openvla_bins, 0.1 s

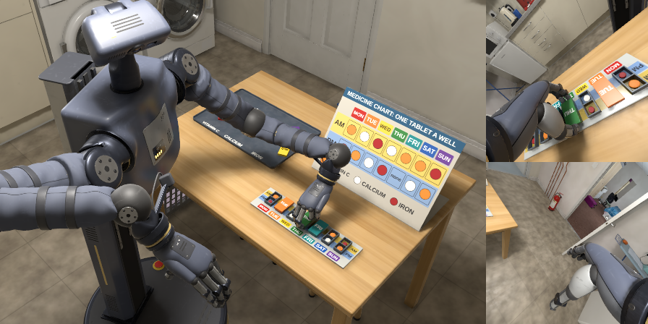R -88 232 1007, 0 74 67, 95 22 -24, 96, tips 15 -12 123, 21 106 124, 4 106 125, -13 107 122, -28 104 102. L 196 170 1610, 0 74 67, 69 -48 54, 54, tips 16 -11 124, 24 -80 125, 7 -80 125, -11 -43 56, -22 -42 51. Base. Camera 1236, 0 -74 -67

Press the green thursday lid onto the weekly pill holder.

128 128 128 128 128 128 255 128 128 128 128 128 128 128 128 128 128 128 128 128 128 128 128 130 129 128 128 128 104 128 128 128 128 128 128 128 128 128 128 128 128 128 128 128 128 128 128
